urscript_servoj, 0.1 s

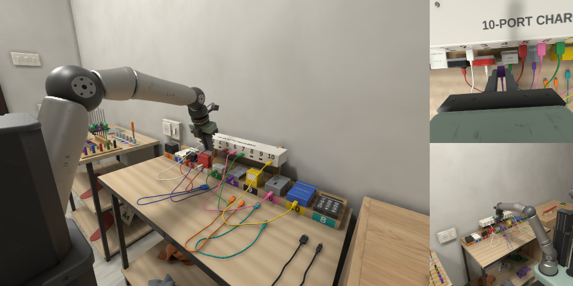R joints 61 23 -28 82 11 57 0, 128 -604 150, 1 -37 -93, -100 -2 0, 16. Torso joints 247. Base. Camera -393 -30 423, 62 -72 -31, -76 -65 2
servoj([1.0569, 0.3931, -0.4861, 1.4313, 0.1872, 0.9883, -0.0035])
rq_move(218)
set_torso([0.247])
set_base([0.000, 0.000, 0.0000])

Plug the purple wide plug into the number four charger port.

servoj([1.0876, 0.4411, -0.4877, 1.3737, 0.2059, 0.9962, -0.0116])
rq_move(255)
